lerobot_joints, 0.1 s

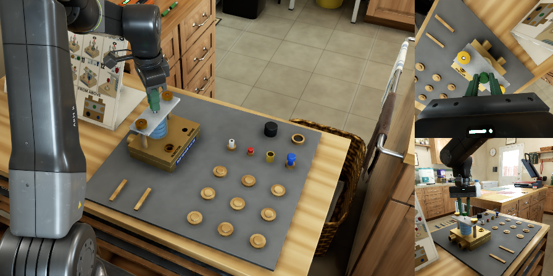R joints -21 39 85 0 56 62, 550 122 988, 0 0 -100, 65 76 0, 23. Torso joints 508. Base. Camera -120 -365 1677, 63 32 -71, 44 -90 -1
{"j1.pos": -21.5, "j2.pos": 38.8, "j3.pos": 85.4, "j4.pos": -0.2, "j5.pos": 56.0, "j6.pos": 62.2, "grip.pos": 21, "t1.pos": 508.2, "forward.pos": 0.0, "left.pos": 0.0, "turn_left.pos": 0.0}

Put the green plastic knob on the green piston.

{"j1.pos": -21.5, "j2.pos": 39.2, "j3.pos": 85.6, "j4.pos": -0.2, "j5.pos": 55.4, "j6.pos": 62.2, "grip.pos": 13, "t1.pos": 508.2, "forward.pos": 0.0, "left.pos": 0.0, "turn_left.pos": 0.0}
